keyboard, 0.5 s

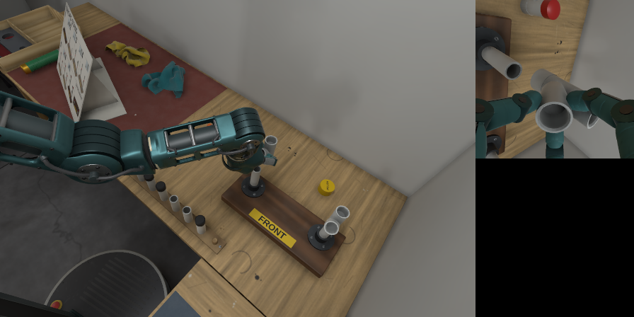R 97 598 446, 48 71 52, 68 -67 29, 27, tips 0 -23 152, 19 11 152, -19 11 152. Base. Camera 832, 5 81 58, 100 -6 0

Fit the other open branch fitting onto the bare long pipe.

> d1 r1 x15 B -40 -1 1.4
